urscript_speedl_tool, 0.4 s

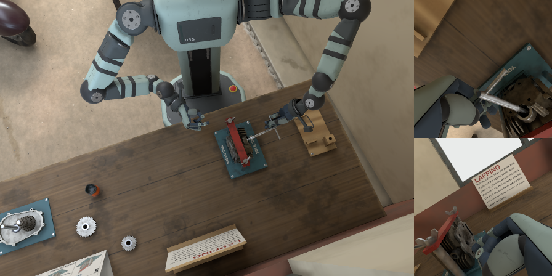R -28 1234 456, 97 17 -16, -16 1 -99, 0, tips 17 37 67, 15 40 104, 5 37 62, -8 34 55. L 188 1205 433, -91 28 -30, -20 -94 -28, 0, tips 12 -52 97, 18 -36 102, 4 -25 95, -9 -37 47. Base. Camera 1335, -2 95 31, 100 2 0

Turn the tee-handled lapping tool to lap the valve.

speedl(in_tool([0.000, 0.000, 0.001, 0.00, 0.00, 0.00]), a=5) # right
rq_move(255) # right
set_thumb([0.000, 0.000, 0.000]) # right
set_index([0.000, 0.000, 0.000]) # right
set_middle([0.000, 0.000, 0.000]) # right
set_ring([0.000, 0.000, 0.000]) # right
speedl(in_tool([0.017, -0.037, 0.000, -0.01, 0.02, 2.13]), a=5) # left
rq_move(255) # left
set_thumb([0.000, 0.000, 0.000]) # left
set_index([0.000, 0.000, 0.000]) # left
set_middle([0.000, 0.000, 0.000]) # left
set_ring([0.000, 0.000, 0.000]) # left
set_base([0.000, 0.000, 0.000])
